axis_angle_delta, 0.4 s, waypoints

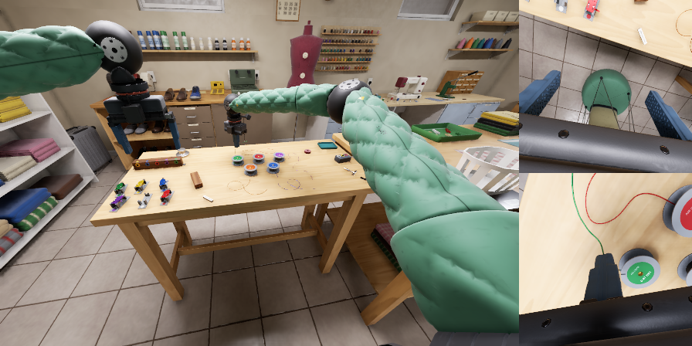R 992 -103 69, -1 0 -100, -74 -67 1, 0. L 623 155 271, 0 0 -100, 0 -100 0, 110. Camera 150 -19 480, 79 -20 -58, -24 -97 0

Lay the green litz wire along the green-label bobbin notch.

right position: -2.6 -0.3 1.2; rotation: 0.01 -0.05 -1.00 10.3
left position: 0.0 0.0 0.0; rotation: -0.41 0.72 -0.55 0.1
